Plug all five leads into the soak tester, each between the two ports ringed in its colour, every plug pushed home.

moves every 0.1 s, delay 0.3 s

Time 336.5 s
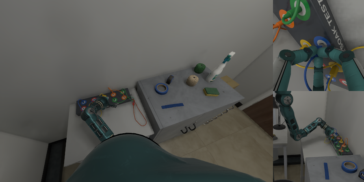C552 R432665351481581556431529434003t500489652i505503650m490506652e475644262

R500502500t498520488i495498498m522480480
Rt498520488i495498498m522480481
Rt498520488i495498498m522480481
R500502500t498520488m522480481
R500504500t498520488m522480481
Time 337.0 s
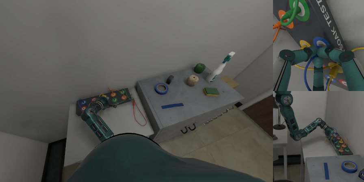C552 R432665351481581556431529434003t500489652i505503650m490506652e475644262

R500506501t498520488m522480481
R500508501499500499500t498520488m522480481
R500510500t498520488m522480481
R500511500t498520488m522480481
R500512501t498520488i495498498m522480481
R500512501t498520488i495498498m522480481
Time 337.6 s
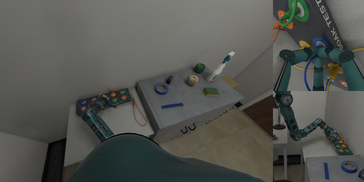C552 R432666352481580556431530434003t500489652i505503650m490506652e475645263

R500510501t498520488i495498498m522480481
Rt498520488i495498498m522480481
Rt498520488i495498498m522480481
R500509501t499515491i496499498m518486486
R500506500t500505497i499499499m506494496
R500503500t500499500i501500500m499500500
R500500500t500499500i502501500
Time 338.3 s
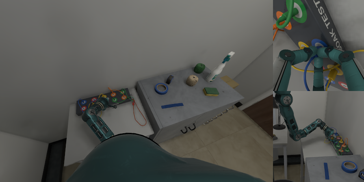C552 R432667352481580557430530435003t500489652i505503650m489506652e475645263

R500498500t500499500m499501500
R500498500t500498500i503502501m499501500
R500497499t500495500i507504501m496502500
R501493497t500492500i509505502m494504499
R502487495t500495500i508505502m496503500
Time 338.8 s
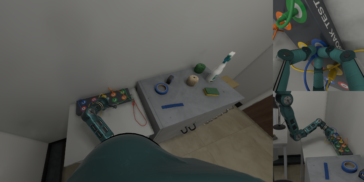C552 R432667351481581555431529434008t500486652i507504650m487508653e475644262

R503480491i506503502
R506476487501499499500
R517482486502497496500
R530492488504495492500i501501500
R538504494506494489500
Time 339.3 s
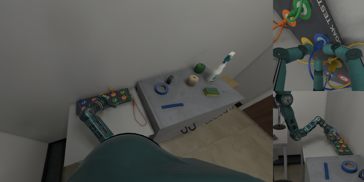C552 R435658346482581556432531433024t500479652i517510652m482511653e476645261

R542513499506493487500
R544517503506493485500
R545516505506493485500
R545516505506494485500
R545515503506494485500
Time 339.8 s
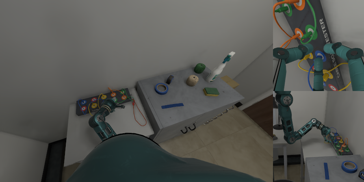C552 R454661344491578561447549430025t500479652i518510652m482511653e489648249

R544512500505494484500
R542508498505494484500
R539507498504495485500
R534508499503495487500
R524511504503496490500
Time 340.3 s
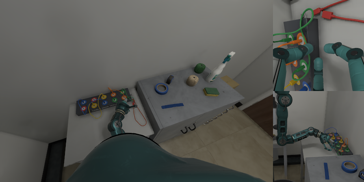C552 R478668345505573568473567431025t500479652i518510652m482511653e497648234

R515512508502498494500
R507508506
R502503502500500499500
hold
R500500500
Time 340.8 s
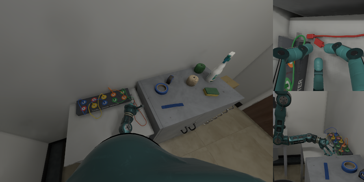C552 R490673347513569571487572432025t500479652i518510652m482511653e496647230

R500500501
R501503507500496500500
R502506512501493500500
R502508513501492500500
R501510511500493500500
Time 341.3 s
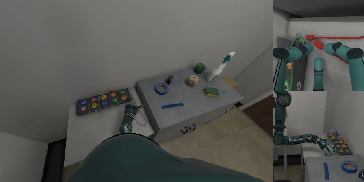C552 R490674349510569572491573432025t500479652i518510652m482511653e496647230

R501509509500494500500
R500508507500496500500
R500507505
R500506503500499501500
R500503502
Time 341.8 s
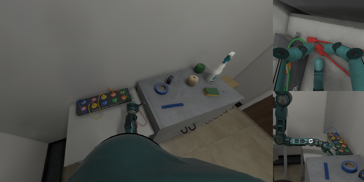C552 R491678354503568573498573432025t500479652i518510652m482511653e494648234

R500502501500500500500
hold
hold
hold
R501502501t500502500i499499500m502499500
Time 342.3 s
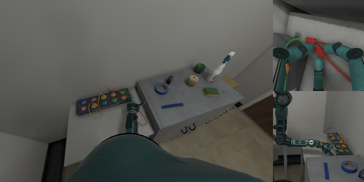C552 R491679355502568573498573432024t500479652i518510652m483510652e494648235

R501502502t500505500i497498500m504498500
hold
Rt500505500i500500501m499500500
Rt500505500i501501500
Rt500505500
Rt500505500
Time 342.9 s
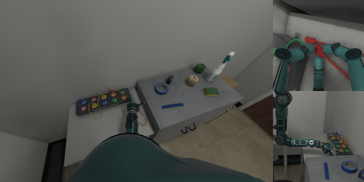C552 R491679355502568573498573432017t500485652i516509652m485509652e494648235

Rt500505500
R500499500t500505500
R500497500500501500500t500505500
R499494500500503500500t500505500
R499491500500504500500t500505500
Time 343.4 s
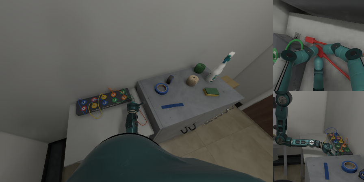C552 R491679355502568573498573432013t500493652i516509652m484509652e494648235

R500487500500506500500t500502499i497498499m503498499
R500486500500507500500t500507496i490494496m511494496
R500491501t500498500i497498500m503498500
R500497501t500496501i499499501m502499501
Ri499499501m502499501
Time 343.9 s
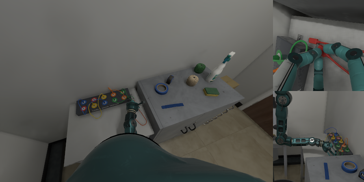C552 R491674355509568573492573432004t500500651i513508651m487507651e494648236

Ri497498501m503498501
Rt500491500i499499500m501500500
Rt500486500i504502500m495503500
Rt500486500i507504500m493504499
hold
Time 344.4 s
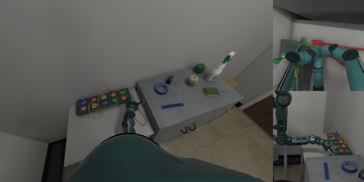C552 R491673355509568572491573432004t500495652i511507652m489506653e494648236

Rm496502500
hold
hold
hold
R500499500
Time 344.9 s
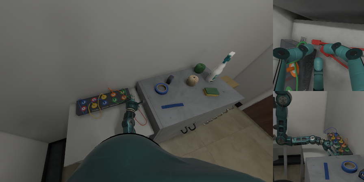C552 R491673355509568572491573432024t500480652i518510652m482510652e494648236

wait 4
R500498500
R500497500
R500496500
R500495500
R500494500
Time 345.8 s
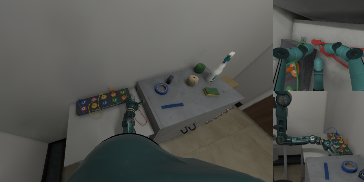C552 R491673355509568572491573432024t500480652i518510652m482510652e494648236

R500495500
R500497500
hold
hold
R499504495500499500500
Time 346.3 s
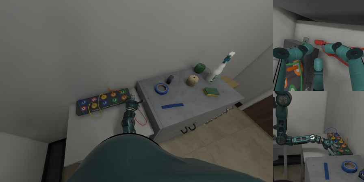C552 R491670355509568572491573432024t500480652i518510652m482510652e494648236

R499508490501498500500
R500510490501498500500
R500511494500497500500
R500511499500496500500
R501511504500496500500
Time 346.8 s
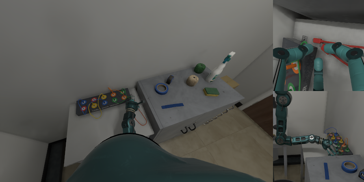C552 R491672353508568573493574433024t500480652i518510652m482510652e495648233

R500510506500496500500
R500508507500496500500
R500506506
R501505505
R500504503
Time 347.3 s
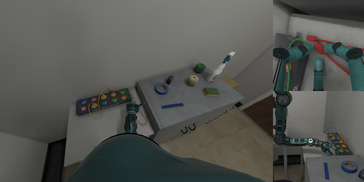C552 R490678354502568573498573432024t500480652i518510652m482510652e494648234

hold
hold
R500502500
hold
R500501501i501501501m499501501
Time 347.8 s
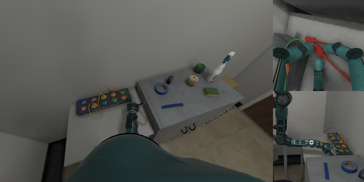C552 R491679356502568574498574432024t500480652i517510652m483510652e493648236

R500499503
R500500504
R500501504
R500502502
hold
hold
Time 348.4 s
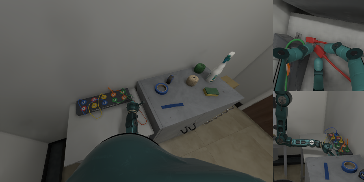C552 R491679356502568574498574432025t500480652i518510653m482510653e494648236

R501499500
R501495501499500500500
R502494503497500500500i501500500
R500496504495498500500
R498500502496497500500
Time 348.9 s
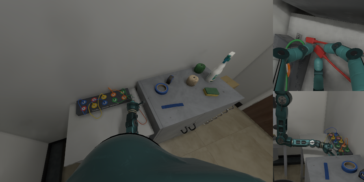C552 R491679357502568573498573432025t500480652i518510653m482511653e493648237

R498503501
R500505500
R500504500
R500503500
hold
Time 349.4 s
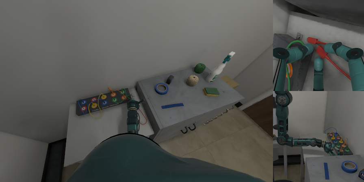C552 R490678358500572570500570428025t500480652i519511653m482511653e493648239

hold
Rt500502500i498499500m503498500
Rt500504500i496498500m505497500
Rt500504500
Rt500504500i496498500m505497499
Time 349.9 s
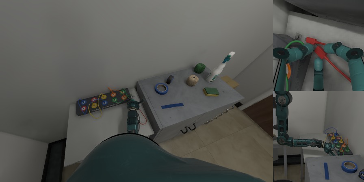C552 R491679358500571570500570429024t500480652i518510652m482510653e493648239

Rt500504500i501500500m500500499
Rt500504500
Rt500504500
Rt500504500
Rt500504500
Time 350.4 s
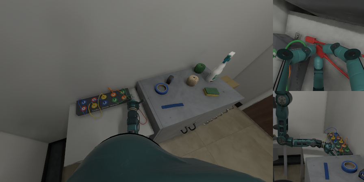C552 R491679358500572570500570428016t500487652i516509653m485509653e493648239

Rt500504500
Rt500504500
Rt500504500
Rt500504500
Rt500505500
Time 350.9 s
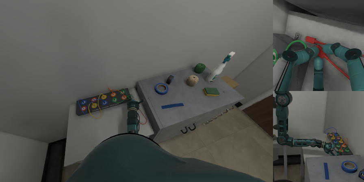C552 R491679358500572570500570428012t500493652i516509652m484509652e493648239

Rt500501499i498499499m502499499
Rt500506497i490494496m510494496
Rt500511493i483490491m518490491
Rt500515491i478487487m522487487
Rt500513491
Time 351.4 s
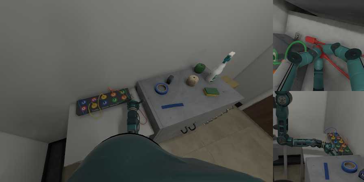C552 R491679358500572570500570428007t500498651i515509652m485509652e493648239

hold
R500501500
Rt500510494
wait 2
R500501500
R500499500
R500498500500501500500
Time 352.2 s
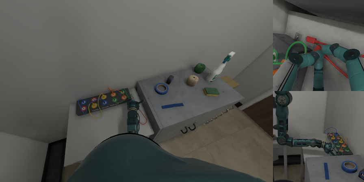C552 R490679358500571570500570429007t500504649i514508652m486508652e493648239

R499494500500502500500
R499490500500504500500
R500487501500506500500
R500486501500506500500
R500491500500504500500
R500497500
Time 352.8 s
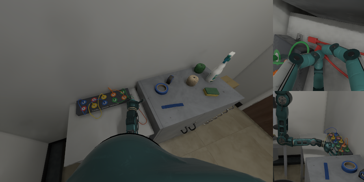C552 R490676358503572570497570428007t500504649i514508652m486508652e493648239

hold
hold
R502498488499502500500
R502495475498504502500
R497492464497505504500
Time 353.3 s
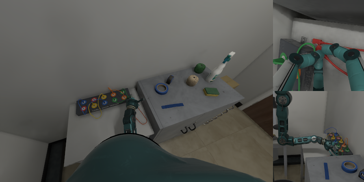C552 R491673358507572569493570429007t500504649i514508652m486508652e494648240

R491490459496507505500
R481490459495508507500
R473489461495508509500
R468489463495507511500
R465489464495506511500
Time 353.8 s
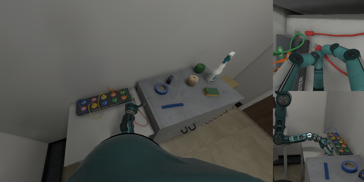C552 R488670342508576565482565426007t500504649i514508652m486508652e498646227

R462489465494503511500
R459489467494500511500
R457490471494499511500
R455490474494498512500
R452490477493497512500
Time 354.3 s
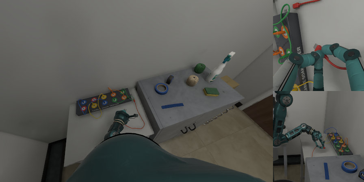C552 R470664322499582558463553424007t500504649i514508652m486508652e507646230

R451489480493497511500
R450488482492497511500
R450487485490496511500
R451486490488496510500
R451486495487496509500
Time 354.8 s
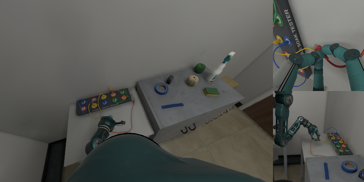C552 R444658309479585549456537418007t500504649i514508652m486508652e498648241

R453486501487495508500
R456486505488495508500
R465488506490497507500
R474491506492498505500
R486494504495498503500
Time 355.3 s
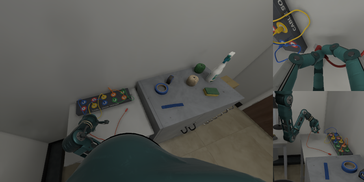C552 R416650305460588525460508409007t500504649i514508652m486508652e475646253

hold
hold
hold
hold
hold
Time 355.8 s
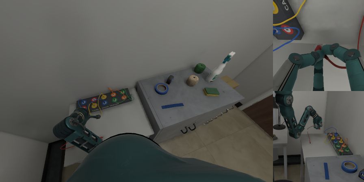C552 R408647307455588517462498408007t500504649i514508652m486508652e468643258

hold
hold
hold
Rt500509493i479489487m522489487
Ri479489487m522489487
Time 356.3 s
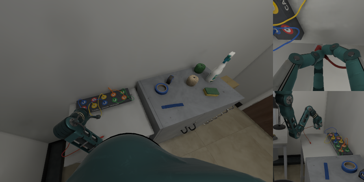C552 R408647307455588517462499408007t500504649i514508652m486508652e468643258

Ri479489487m522489487
Ri479489487m522489487
Ri479489487m522489487
Ri479489487m522489487
Ri479489487m522489487
